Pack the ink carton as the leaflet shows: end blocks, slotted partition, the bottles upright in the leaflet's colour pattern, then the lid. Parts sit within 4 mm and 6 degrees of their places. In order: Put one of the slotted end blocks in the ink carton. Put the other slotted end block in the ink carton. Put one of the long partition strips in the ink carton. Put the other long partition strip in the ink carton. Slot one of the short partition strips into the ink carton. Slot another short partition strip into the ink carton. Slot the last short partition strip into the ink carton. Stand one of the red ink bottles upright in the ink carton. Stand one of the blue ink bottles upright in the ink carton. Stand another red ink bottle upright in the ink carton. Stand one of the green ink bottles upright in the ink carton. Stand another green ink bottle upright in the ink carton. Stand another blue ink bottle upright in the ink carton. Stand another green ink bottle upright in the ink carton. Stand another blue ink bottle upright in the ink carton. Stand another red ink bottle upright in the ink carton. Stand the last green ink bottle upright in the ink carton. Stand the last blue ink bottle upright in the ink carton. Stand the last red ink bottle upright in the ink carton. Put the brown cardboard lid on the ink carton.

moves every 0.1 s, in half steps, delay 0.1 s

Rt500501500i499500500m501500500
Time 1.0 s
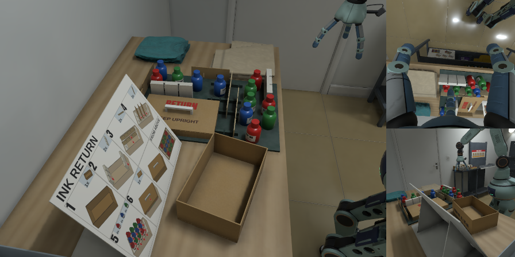C544 R623623489499600501444500417142t500418647i571541647m429541647e651515419

R494502499500514500500t500512500i490494500m510494500
R486506500500534500500
R474512501500560500500t500510499i491495499m509495499
R462516501500584500500t500507499i491495499m509495499
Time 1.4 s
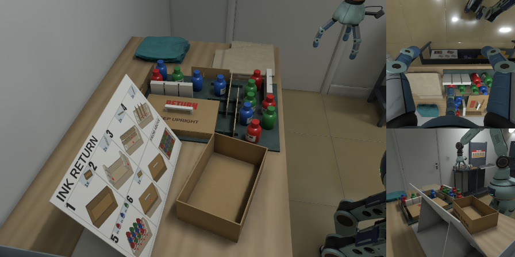C544 R620624489500600501426500433124t500430647i560535647m440535647e650515420

R458518502500598500500t500506500i490495500m510495500
R457518500500602500500t500506500i490494500m510494500
R457518500500600500500t500506500i489494500m511494500
R455518501500602500500t500507500i490494500m510494500
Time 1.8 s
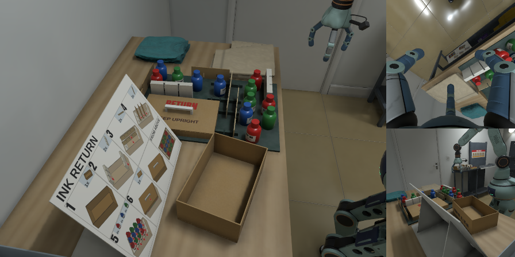C544 R611628489500600501400500501101t500438646i549528647m451528647e646518424

R456518503500602500500t500508500i490494500m510494500
R458518502501602502500t500508500i490494500m510494500
R457520500501602502500t500509500i490494500m510494500
R457518500500602500500t500509500i490494500m510494500
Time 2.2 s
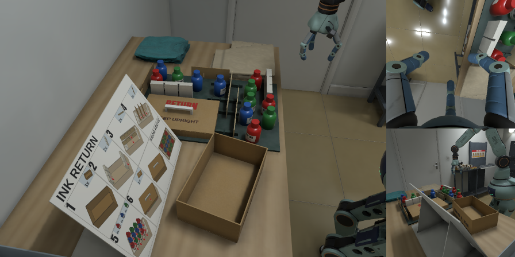C544 R601632489500600501428500570076t500448646i537521647m463521647e641521428

R457518500500602500500t500511500i490494500m510494500
R457518500500604500500t500512500i491495500m509495500
R457520500501602502500t500512500i496497500m504497500
R457518500503602501500t500512500i497498500m503498500
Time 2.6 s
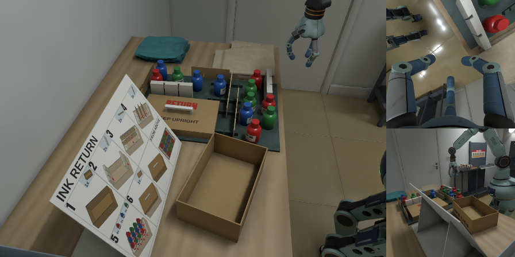C544 R593636489500600500488500599053t500460647i527516647m473516647e636524430

R457518500500602500500t500504499i494496498m506496498
R455518501500602500500t500512496i481489492m519489492
R455518501500602500500t500504499i495498498m505498498
R458518502503602501500t500512497i490494496m510494496
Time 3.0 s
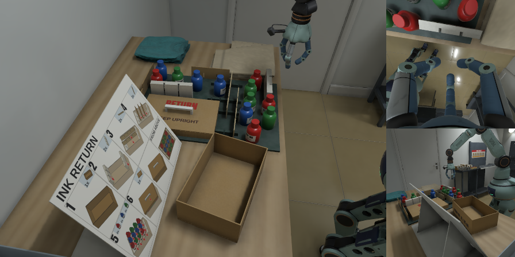C544 R583640489501600500560500580027t500472644i516509643m484509643e630528433

R458518502503602501500t500497502i510506504m490506504
R457518500500602500500
R461520499500592500500i510506504m490506504
R467522501500576500500t500498501
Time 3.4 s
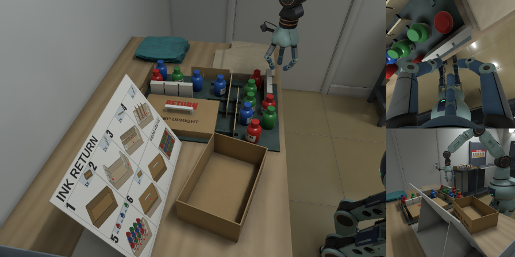C544 R573644490500600500599500510039t500471646i523513646m477513646e623534437

R478522500501552502500
R488520501501530502500
R496514501
R499510498500504500500
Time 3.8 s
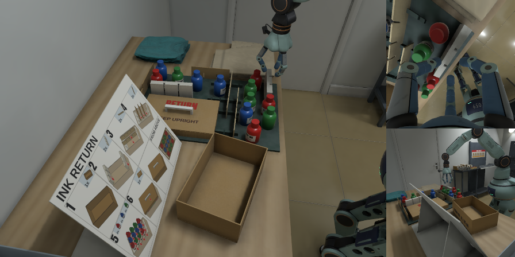C544 R570648490500600500599500484042t500471646i525514647m475514647e621537438

R502506499
R500502500
hold
R500500500
hold
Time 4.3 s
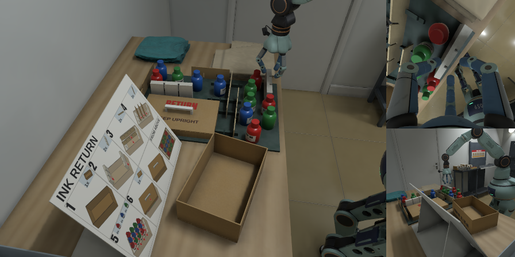C544 R570649490500600500599500483042t500471646i525514647m475514647e620537438

R502510499
R503524498503498501500
R502536499
R501542497t500501500i499499500m501499500
